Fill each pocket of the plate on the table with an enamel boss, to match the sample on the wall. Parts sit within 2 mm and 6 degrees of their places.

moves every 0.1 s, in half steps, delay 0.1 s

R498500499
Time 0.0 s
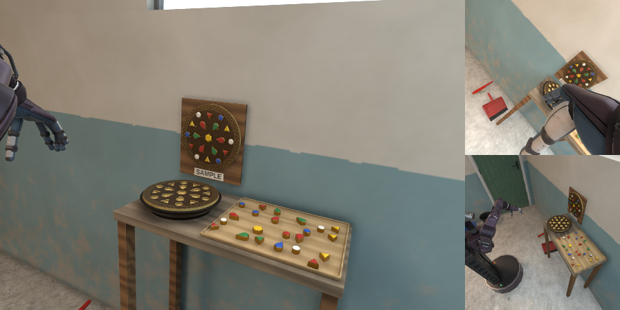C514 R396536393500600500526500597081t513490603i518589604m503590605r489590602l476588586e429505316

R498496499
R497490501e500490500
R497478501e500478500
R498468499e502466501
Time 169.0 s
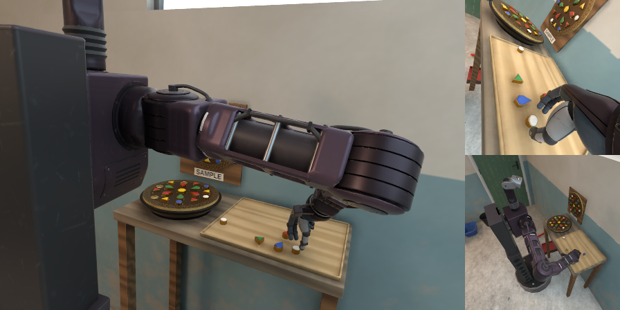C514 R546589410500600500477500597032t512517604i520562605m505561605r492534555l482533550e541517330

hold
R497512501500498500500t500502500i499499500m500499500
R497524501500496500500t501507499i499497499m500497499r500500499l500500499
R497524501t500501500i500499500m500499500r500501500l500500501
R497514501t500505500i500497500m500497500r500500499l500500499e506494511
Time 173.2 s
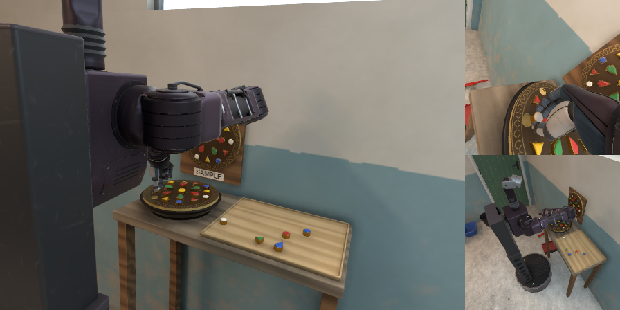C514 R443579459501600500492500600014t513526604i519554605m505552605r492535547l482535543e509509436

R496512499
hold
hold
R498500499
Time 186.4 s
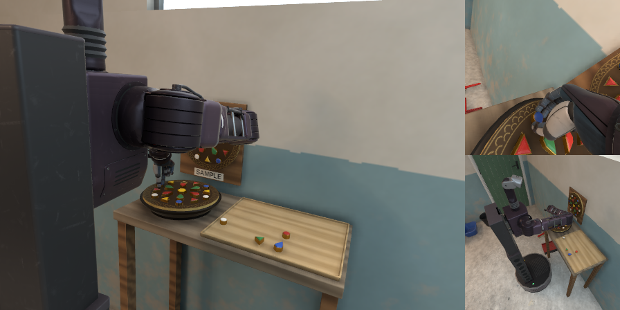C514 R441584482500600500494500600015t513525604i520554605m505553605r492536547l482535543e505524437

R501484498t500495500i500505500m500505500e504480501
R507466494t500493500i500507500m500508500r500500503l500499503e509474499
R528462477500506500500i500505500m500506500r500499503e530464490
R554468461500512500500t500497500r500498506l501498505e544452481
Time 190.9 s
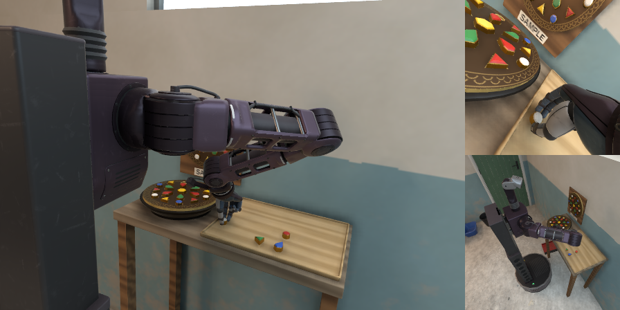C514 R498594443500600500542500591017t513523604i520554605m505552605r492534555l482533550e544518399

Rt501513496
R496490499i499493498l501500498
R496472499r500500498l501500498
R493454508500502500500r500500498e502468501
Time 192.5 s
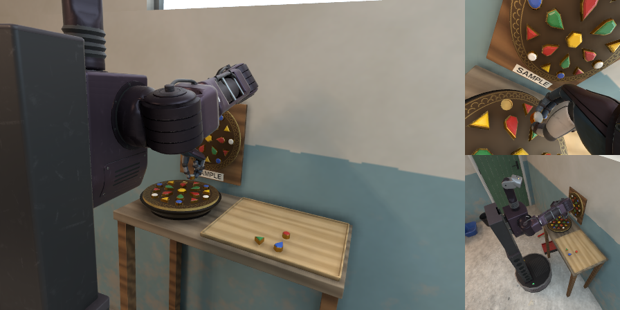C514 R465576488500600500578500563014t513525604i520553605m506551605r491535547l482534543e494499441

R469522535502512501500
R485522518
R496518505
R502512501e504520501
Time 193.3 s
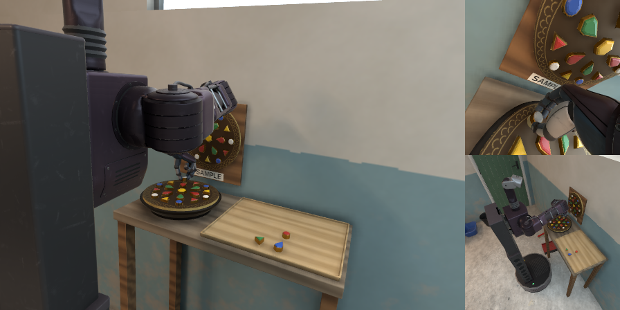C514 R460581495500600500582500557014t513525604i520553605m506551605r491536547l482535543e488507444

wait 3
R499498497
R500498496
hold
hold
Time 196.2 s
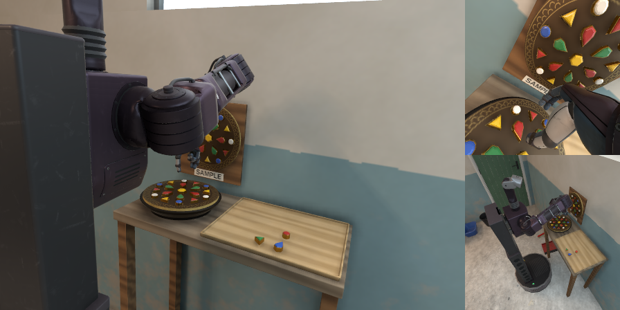C514 R464566482501600501558499582050t513508604i520571605m506571605r492534552l481534548e503485434

R514450441497454501500r500500502e565456444
R511464451498462499500l501500501e559480454
R507482466500474500500r500500502l501499501
R504496480500484500500l501499501
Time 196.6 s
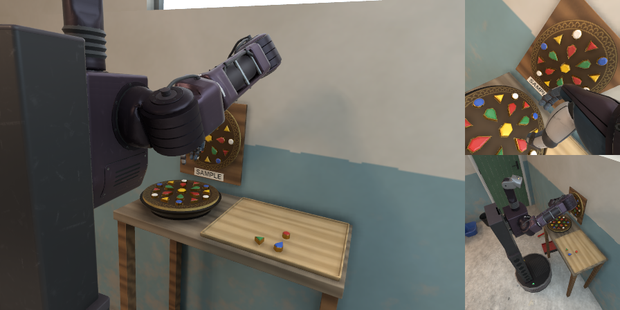C514 R467557471500600500532500595050t513508604i520571605m506571605r492534554l481534549e513479426

hold
R496502499498498499500
R498500499
hold
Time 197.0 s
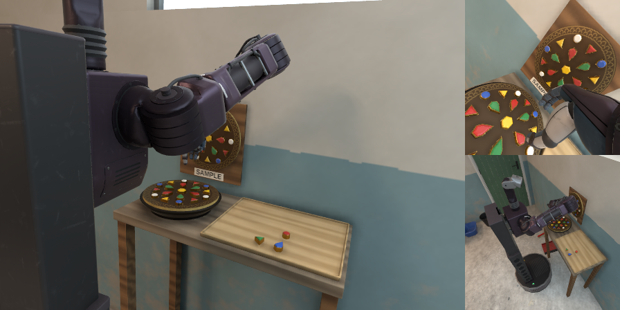C514 R467557469500600500525500597050t513508604i520571605m506571605r492534556l482533550e516479423

hold
hold
hold
hold
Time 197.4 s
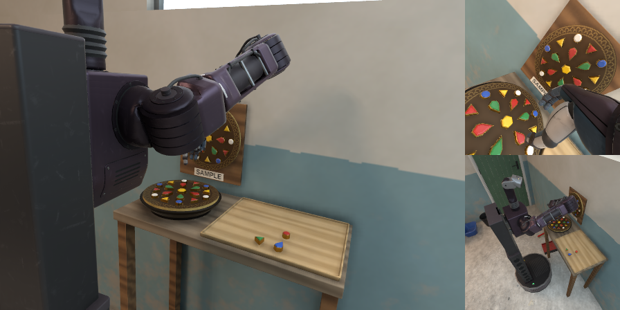C514 R467557469500600500525500597050t513508604i520571605m506571605r492534556l482533550e516479423

hold
hold
hold
hold
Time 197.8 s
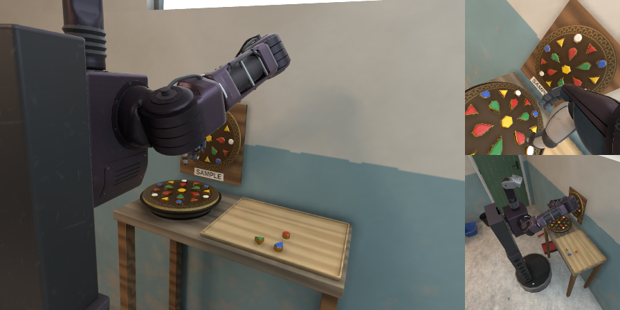C514 R467557469500600500526500597050t513508604i520571605m506571605r492534556l482533550e516479423

hold
hold
hold
hold
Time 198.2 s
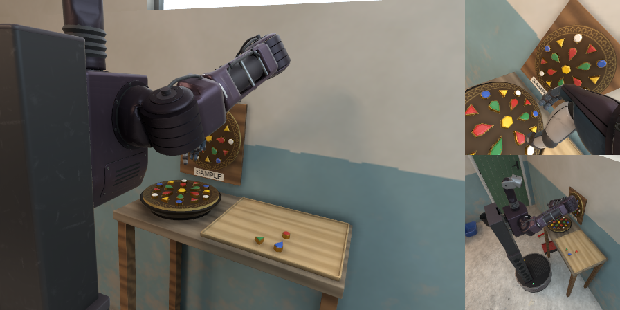C514 R467557469500600500526500597050t513508604i520571605m506571605r492534556l482533550e516479423

done
